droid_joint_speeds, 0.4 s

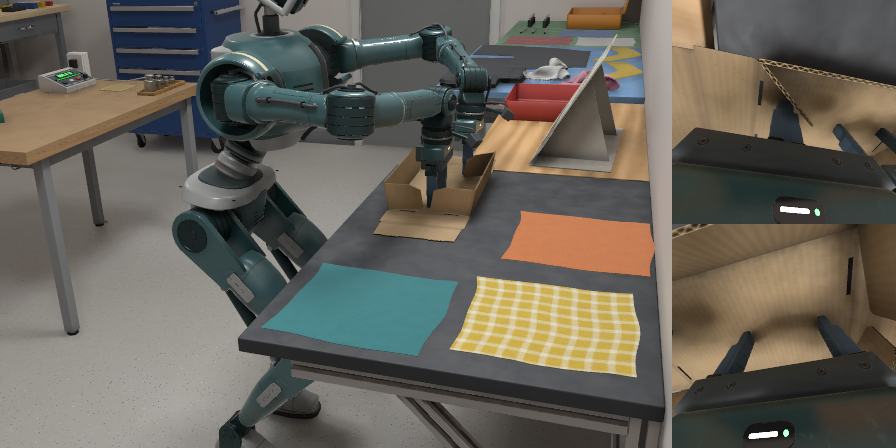R joints 92 23 -98 100 -89 83 -105, 430 -49 795, 0 0 -100, 4 -100 0, 90. L joints 96 36 -101 100 97 -75 63, 462 113 805, 0 -13 -99, 2 -99 13, 0. Torso joints 254. Base. Camera 809 -1572 1358, -35 86 -37, 93 36 -4

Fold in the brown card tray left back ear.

[0.00, 0.00, 0.00, 0.00, 0.00, 0.00, 0.00, 0.19, 0.07, 0.13, -0.07, 0.14, -0.08, -0.18, 0.03, 1.00, 0.000, 0.000, 0.000, 0.000]
